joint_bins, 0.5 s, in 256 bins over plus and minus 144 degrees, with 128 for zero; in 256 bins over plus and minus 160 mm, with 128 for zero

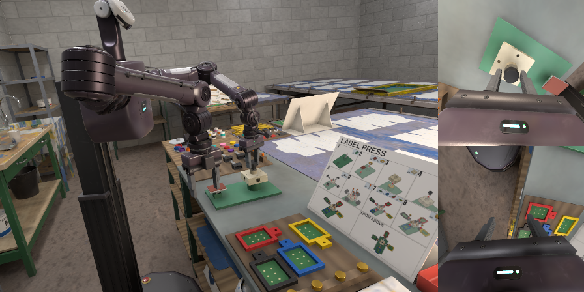R joints 127 70 -135 130 -74 2 -159, 353 -291 210, 0 0 -100, 82 57 0, 70. L joints 94 17 -117 77 -66 9 -77, 536 88 130, 0 0 -100, -75 -66 0, 40. Torso joints 814. Base. Camera 429 -1051 575, -3 96 -29, 100 0 -9

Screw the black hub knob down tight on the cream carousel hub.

128 128 128 128 128 128 128 162 124 129 135 126 123 123 179 93 126 128 128 128
